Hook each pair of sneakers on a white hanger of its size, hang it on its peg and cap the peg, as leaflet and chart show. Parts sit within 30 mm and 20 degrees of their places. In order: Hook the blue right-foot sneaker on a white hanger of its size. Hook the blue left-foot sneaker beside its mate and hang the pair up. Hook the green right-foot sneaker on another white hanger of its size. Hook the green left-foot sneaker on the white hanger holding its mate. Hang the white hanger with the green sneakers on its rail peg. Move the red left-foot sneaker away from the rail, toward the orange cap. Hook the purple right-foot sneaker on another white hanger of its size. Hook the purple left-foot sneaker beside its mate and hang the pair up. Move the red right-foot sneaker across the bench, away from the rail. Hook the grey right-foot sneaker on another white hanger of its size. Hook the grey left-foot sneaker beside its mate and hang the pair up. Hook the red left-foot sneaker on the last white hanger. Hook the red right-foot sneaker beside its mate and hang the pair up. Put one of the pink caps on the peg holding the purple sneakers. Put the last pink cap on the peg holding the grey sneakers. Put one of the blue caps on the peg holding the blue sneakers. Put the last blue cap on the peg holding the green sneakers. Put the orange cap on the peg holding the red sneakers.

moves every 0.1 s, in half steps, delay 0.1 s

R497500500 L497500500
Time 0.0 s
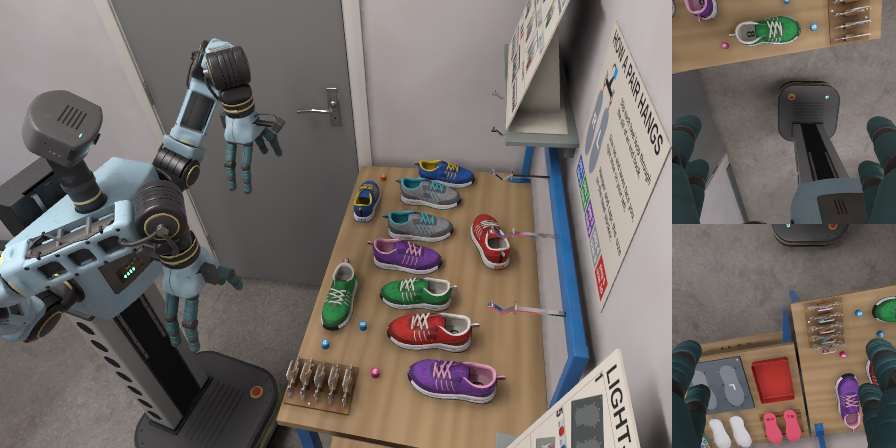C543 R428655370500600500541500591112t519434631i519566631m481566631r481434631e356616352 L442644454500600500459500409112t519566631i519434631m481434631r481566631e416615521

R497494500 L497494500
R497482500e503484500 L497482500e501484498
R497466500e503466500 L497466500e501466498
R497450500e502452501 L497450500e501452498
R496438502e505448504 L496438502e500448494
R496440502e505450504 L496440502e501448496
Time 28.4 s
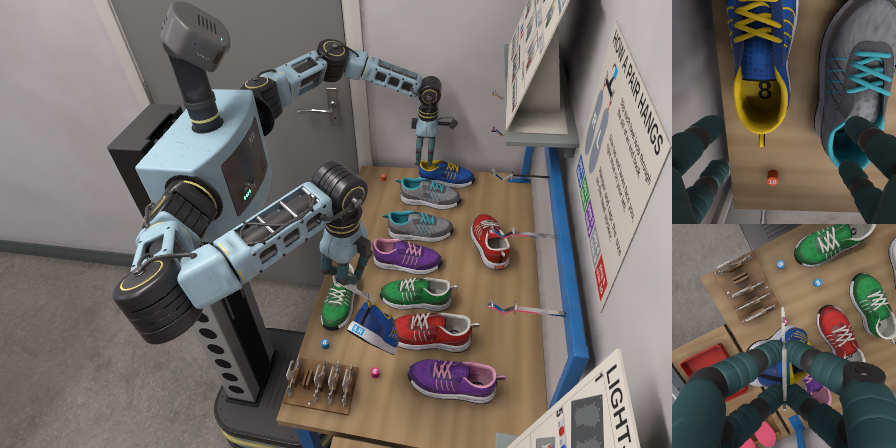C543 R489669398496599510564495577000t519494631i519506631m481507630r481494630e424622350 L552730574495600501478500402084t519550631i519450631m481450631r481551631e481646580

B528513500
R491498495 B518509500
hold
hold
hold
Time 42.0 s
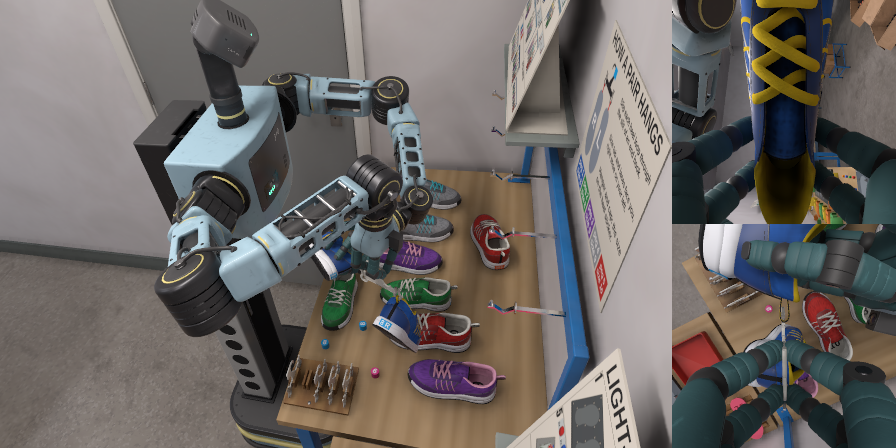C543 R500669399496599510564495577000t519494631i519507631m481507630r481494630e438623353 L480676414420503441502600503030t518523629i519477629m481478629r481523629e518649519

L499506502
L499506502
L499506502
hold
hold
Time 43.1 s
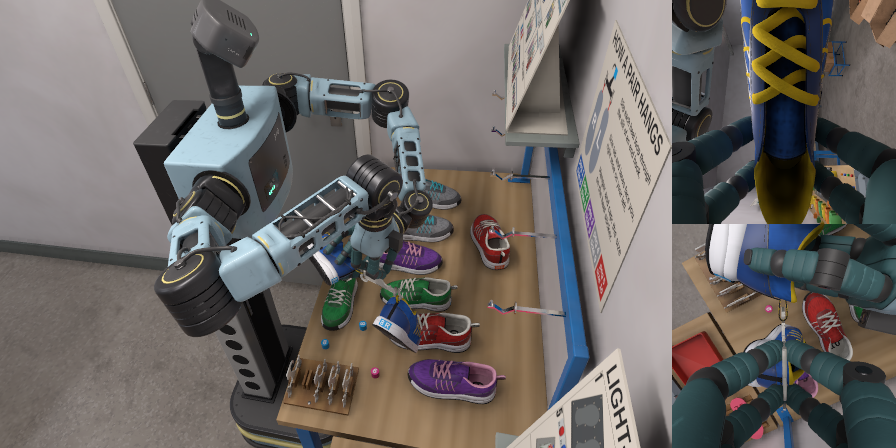C543 R500669399496599510564495577000t519494631i519507631m481507630r481494630e438623353 L480680413420503440502600502030t518523629i519477629m481478629r481523629e518652518

L497516503
L497518503495500493500
L499520504487502484500e498504493
L500526503475502471500e498502493
L503530500465502457500e498508493
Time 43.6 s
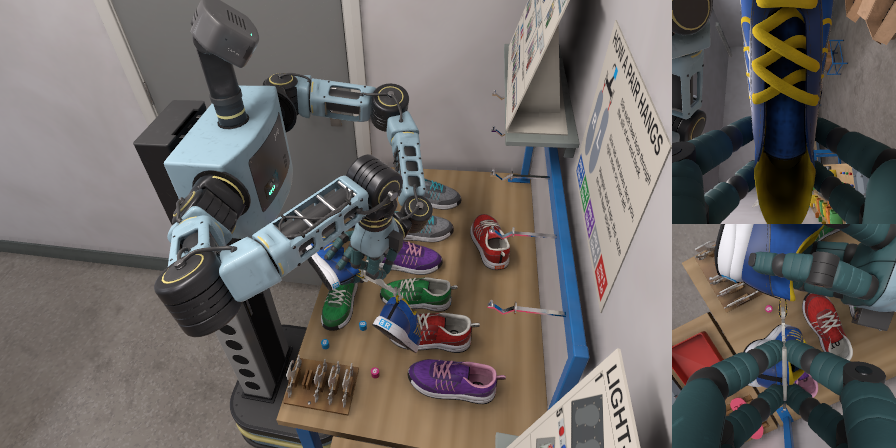C543 R500669399496599510564495577000t519494631i519507631m481507630r481494630e438623353 L480684414420504440506600499030t518523629i519477629m481478629r481523629e517654518

L505534497457502445500
L510536495452502439500t500483494i499532484m499530486r499468485
L515536492449502436500
L520532488448504435500
L523528485448502438500
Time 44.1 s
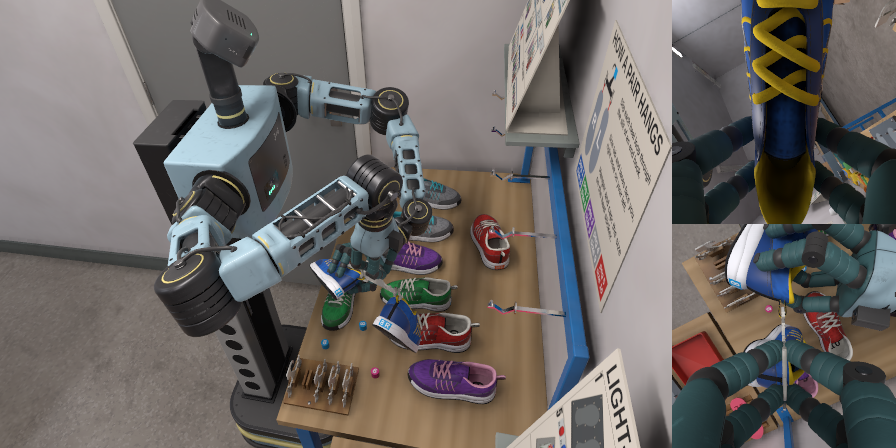C543 R500669399496599510564495577000t519494631i519507631m481507630r481494630e438622353 L483692412423516438544584467029t518523629i519477629m481478629r481523629e517656518

L521524484450502439500
L524520484454502443500
L524516484457502445500
L521510484462502452500
L519506487467500459500
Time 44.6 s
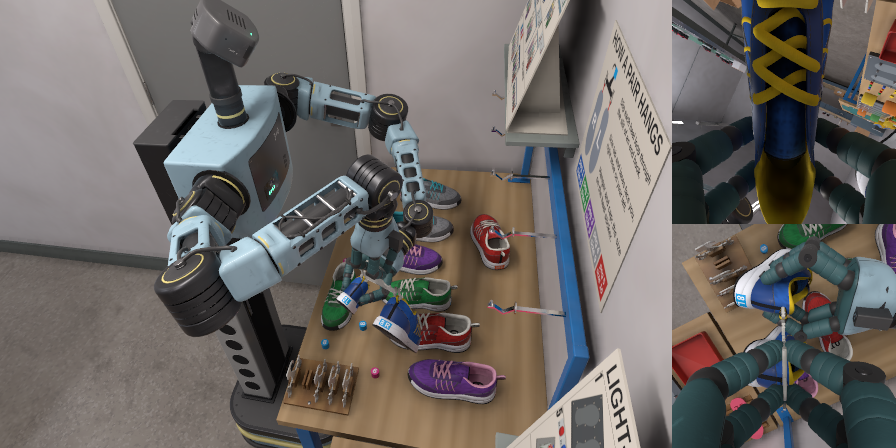C543 R500669399496599510564495577000t519494631i519507631m481507630r481494630e438622353 L488698408431525432572537441029t518523629i519477629m481478629r481523629e516661518

L515502489473500467500
L512502492479500475500t501487496i499525489m499523490r499475490
L505500497487500484500t500496499i500509498m500508498r500491498
Lt500501500i500499500m500499500r500501500
Lt500503500i500497500m500497500r500503500
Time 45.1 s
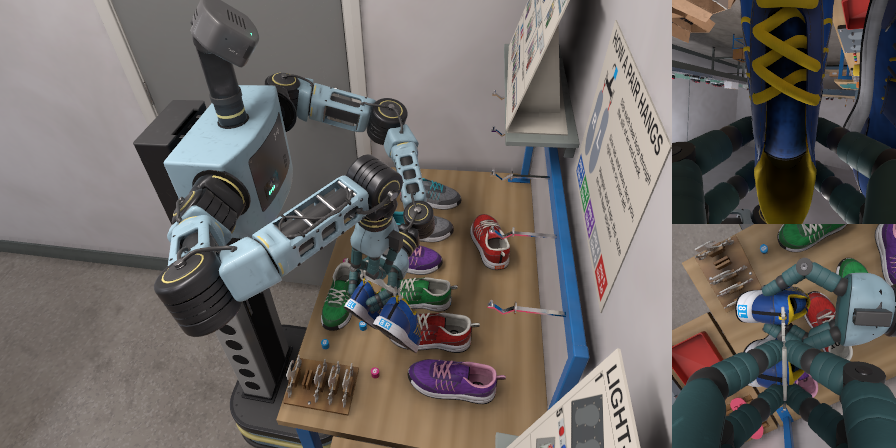C543 R500669399496599510564495577000t519494631i519507631m481507630r481494630e438622353 L492699405437527427577506436031t518524629i519477629m481478629r481524630e515663518

Lt500504500i500496500m500496500r500504500
Lt500515501i500485500m500484500r500515500
Lt500518502i500483501m500481501r500516501
Lt500512501i500487501m500487501r500511501
Lt500503501i500495501m500495501
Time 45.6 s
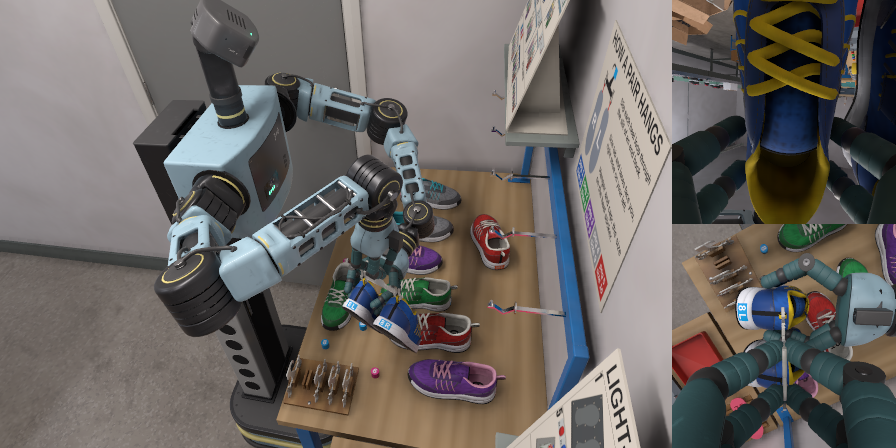C543 R500670399496599510564495577000t519494631i519507631m481507630r481494630e438622353 L492699405438527427577505436059t518539630i519463630m481464630r481537630e515663518

hold
Lt500498500i500501500
hold
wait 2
L502498507
L507496514
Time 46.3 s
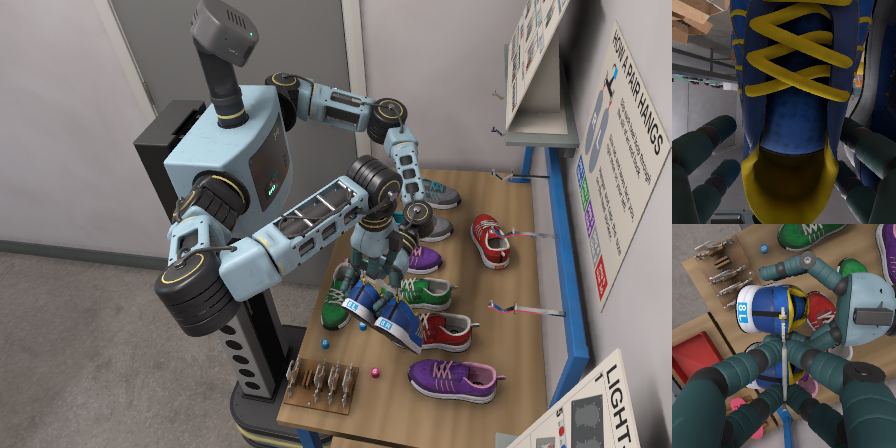C543 R500670399496599510564495577000t519494631i519507631m481507630r481494630e438622353 L492699405438527427577505436066t518541631i519459631m481459631r481541631e515663518

L516490524
L526486535
R497496500 L535482548
R497492497498498499500 L543480555498502496500
R494486492496492499500 L535482545493510481500e509472523
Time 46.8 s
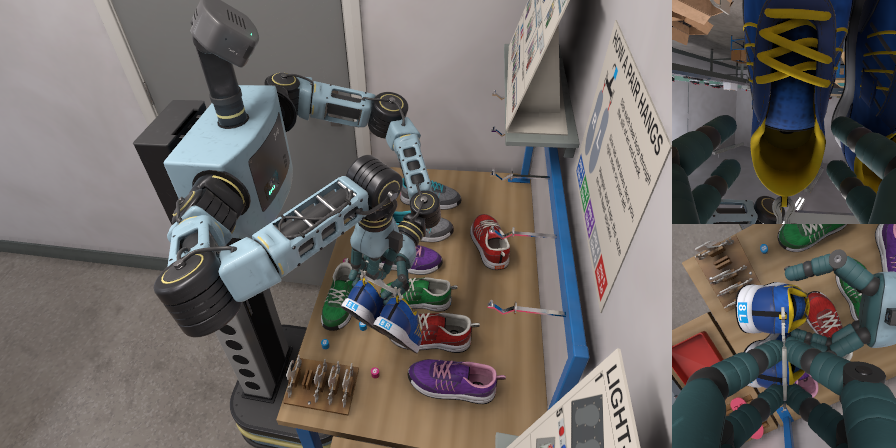C543 R500669399496599510564495577000t519494631i519507631m481507630r481494630e438622353 L498697411438528427577505437066t518541631i519459631m481459631r481541631e516662523

R490478487493486499500 L519486530486520461500e508468506
R490478484491482498500 L510490516482528448500e506470490
R490478484490482497500 L505492510478534439500
R492480488488482498500 L504494508478538437500
R492482491488480498500 L504494508476540438500
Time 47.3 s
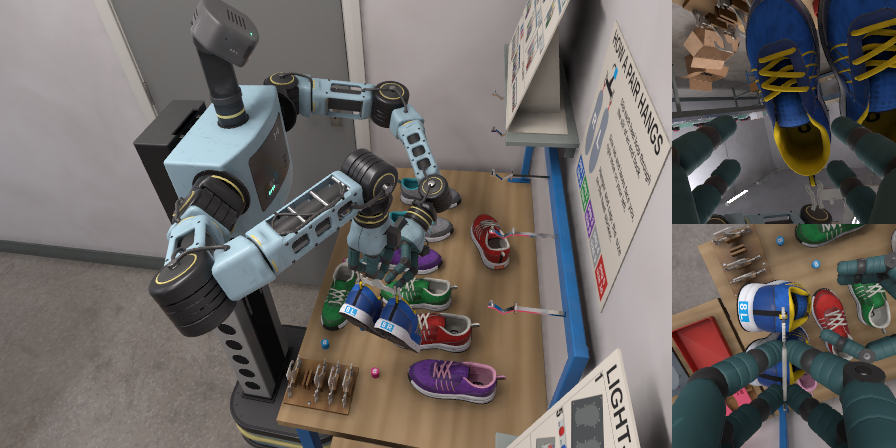C543 R499666395497600504554498584000t519494631i519507631m481507630r481494630e436622353 L502695417437540434561472425066t518541631i519459631m481459631r481541631e518656526

R492484494490480499500 L505494507477542441500
R493486496490482499500 L503494505477544444500
R493488496490482499500 L502494504477546444500
R493488496490482499500 L500494506477548444500
R493488496489482501500 L500494506477548447500
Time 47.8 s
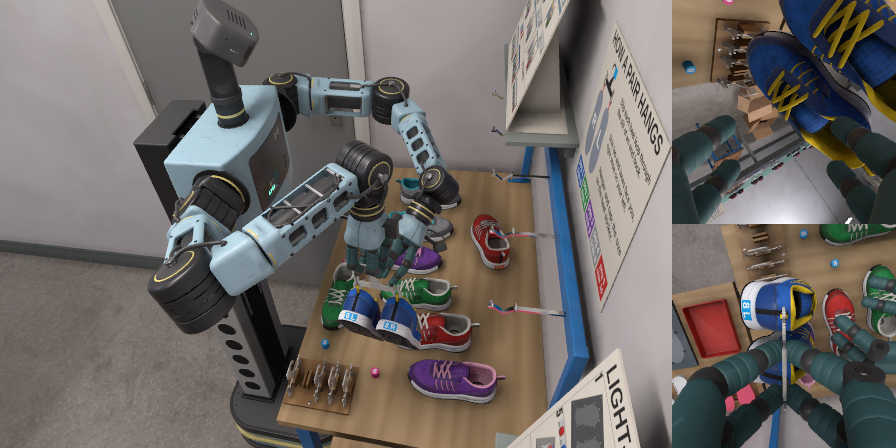C543 R497663393498600496541504591000t519494631i519507631m481507630r481494630e436621353 L503694418439558446513440421066t518541631i519459631m481459631r481541631e518651521

R493488496489482501500 L502496504477550447500
R493488496489482501500 L502496504479550448500
R493488496490482499500 L502496504479552451500
R491488498492482501500 L500496506479554451500
R491488498490482502500 L500496506480556452500e495476478
